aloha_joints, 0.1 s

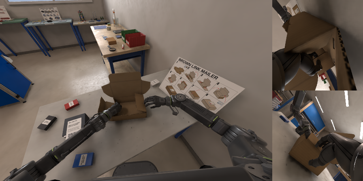R joints 29 48 -49 88 141 -54 -105, 466 -117 79, 15 68 -71, -2 72 69, 50, tips 13 5 105, 18 61 105, 3 74 105, -11 75 102, -23 76 91. L joints 11 40 -45 110 -6 -20 -34, 516 110 46, 93 10 -36, -10 99 1, 0, tips 15 -32 90, 16 -44 91, 6 -38 53, -9 -36 47, -18 -35 43. Torso joints 739. Base. Camera 130 -8 608, 68 -5 -74, -7 -100 0
[0.186, 0.695, -0.784, 1.918, -0.103, -0.352, -0.588, 0.00, 0.015, -0.032, 0.090, 0.016, -0.044, 0.091, 0.006, -0.038, 0.053, -0.009, -0.036, 0.047, -0.018, -0.035, 0.043, 0.506, 0.835, -0.852, 1.530, 2.457, -0.941, -1.827, 0.62, 0.013, 0.005, 0.105, 0.018, 0.061, 0.105, 0.003, 0.074, 0.105, -0.011, 0.075, 0.102, -0.023, 0.076, 0.091, 0.739, 0.000, 0.000, 0.000]

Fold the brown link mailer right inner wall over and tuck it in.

[0.156, 0.670, -0.761, 1.899, -0.146, -0.313, -0.593, 0.00, 0.019, -0.055, 0.072, 0.021, -0.025, 0.072, 0.006, -0.038, 0.053, -0.009, -0.036, 0.047, -0.018, -0.035, 0.043, 0.621, 0.875, -0.986, 1.623, 2.282, -0.819, -1.652, 0.70, 0.013, 0.007, 0.105, 0.018, 0.082, 0.105, 0.003, 0.071, 0.105, -0.010, 0.072, 0.102, -0.023, 0.074, 0.091, 0.739, 0.000, 0.000, 0.000]
